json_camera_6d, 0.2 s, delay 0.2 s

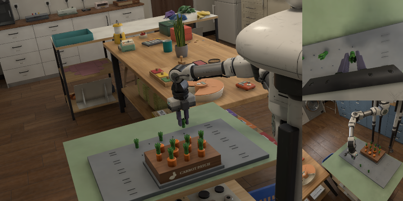R 139 94 1524, 12 91 40, 93 -24 27, 20. Base. Camera 784, -12 -91 -39
{"arm": {"position": [0.139, 0.094, 1.524], "rotation": [-0.341, -0.343, 0.875, 0.932, -0.243, 0.268], "gripper": 0.020}, "base": [0.000, 0.000, 0.000]}

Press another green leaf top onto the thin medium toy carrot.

{"arm": {"position": [0.136, 0.074, 1.407], "rotation": [-0.341, -0.340, 0.876, 0.932, -0.243, 0.269], "gripper": 0.014}, "base": [0.000, 0.000, 0.000]}
